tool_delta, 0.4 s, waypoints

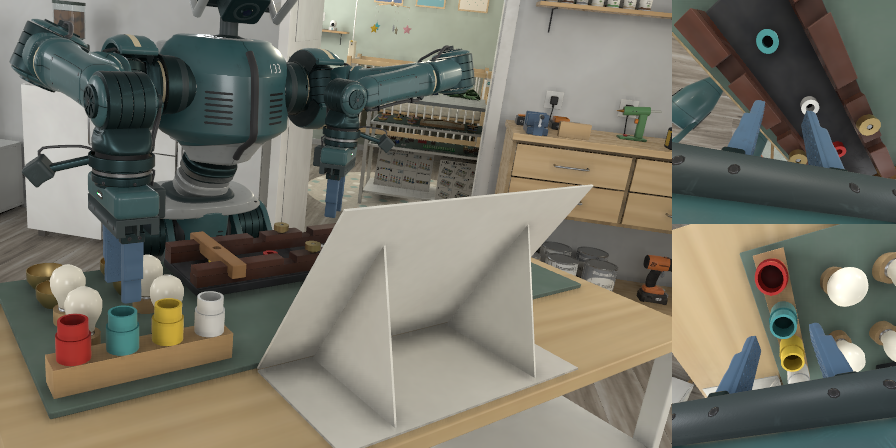R -219 312 696, 0 100 0, -57 0 82, 54. L 29 338 1179, -1 100 -2, -21 -2 -98, 42. Base. Camera 444, 3 30 95, 100 -10 0

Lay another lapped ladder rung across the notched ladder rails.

R500500500500500500500 L596380501501501446500 B500500500
